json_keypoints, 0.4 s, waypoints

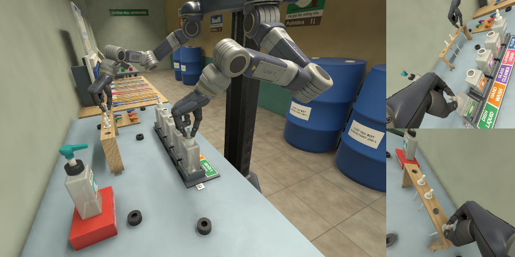R 617 -157 956, 0 1 -100, 96 27 0, 1, tips 15 34 124, 16 57 126, 7 44 69, -10 40 62, -21 40 56. L 492 278 964, 0 0 -100, -71 71 0, 3, tips 16 -33 124, 16 -57 126, 6 -45 63, -10 -43 55, -22 -42 50. Base. Camera 759 663 1222, -53 -71 -46, -79 62 -5
{"right": {"points": [617.8, -158.2, 1076.4, 607.0, -160.4, 956.4, 627.7, -154.6, 956.4], "thumb": [15.0, 33.9, 124.3], "index": [16.3, 56.8, 126.2], "middle": [6.5, 44.0, 69.5], "ring": [-10.1, 40.1, 61.9], "little": [-20.9, 39.8, 55.7]}, "left": {"points": [492.4, 278.2, 1083.6, 484.2, 286.2, 963.6, 500.2, 270.2, 963.6], "thumb": [15.6, -33.4, 124.5], "index": [15.8, -57.0, 126.1], "middle": [6.3, -44.9, 62.9], "ring": [-10.1, -42.7, 55.4], "little": [-21.9, -42.0, 50.4]}, "base": [0.0, 0.0, 0.000]}

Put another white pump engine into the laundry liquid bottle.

{"right": {"points": [617.7, -157.8, 1115.5, 607.7, -159.8, 995.5, 627.0, -154.4, 995.5], "thumb": [16.0, 45.2, 121.3], "index": [17.9, 46.1, 121.8], "middle": [6.5, 44.1, 64.7], "ring": [-10.0, 41.0, 57.5], "little": [-21.2, 40.8, 52.4]}, "left": {"points": [492.4, 278.8, 1093.8, 481.6, 289.1, 973.8, 502.8, 268.1, 973.8], "thumb": [15.4, -27.8, 124.6], "index": [14.8, -62.2, 126.3], "middle": [6.3, -44.8, 63.5], "ring": [-9.5, -41.5, 56.5], "little": [-21.5, -42.0, 50.3]}, "base": [0.5, -0.8, 0.000]}
